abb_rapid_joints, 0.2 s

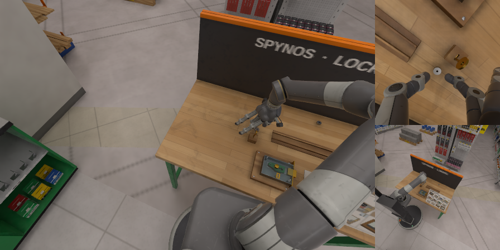R joints 40 61 48 98 -74 58 -100, 624 -52 913, 0 0 -100, -49 87 0, 34, tips 0 -30 176, 30 124 157, 0 28 178, -30 124 157. Torso joints 880. Base. Head 17 58. Camera 7 177 1735, 51 16 -84, 29 -96 0
MoveAbsJ [39.8,61.1,47.8,98.0,-74.0,58.1,-99.7], vmax, fine, tool0;
g_MoveTo 33.8;
Set_thumb [0.0,-29.6,175.9];
Set_index [30.3,124.5,157.2];
Set_middle [0.0,27.5,178.3];
Set_ring [-30.3,124.2,157.3];
Set_torso [879.9];
Set_base [0.0,0.0,0.0];
Set_head [17.0,57.5];

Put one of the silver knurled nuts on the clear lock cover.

MoveAbsJ [39.5,61.7,47.3,97.6,-74.3,57.5,-99.5], vmax, fine, tool0;
g_MoveTo 34.4;
Set_thumb [0.0,-30.1,176.0];
Set_index [30.3,123.8,157.3];
Set_middle [0.0,27.6,178.3];
Set_ring [-30.3,123.6,157.9];
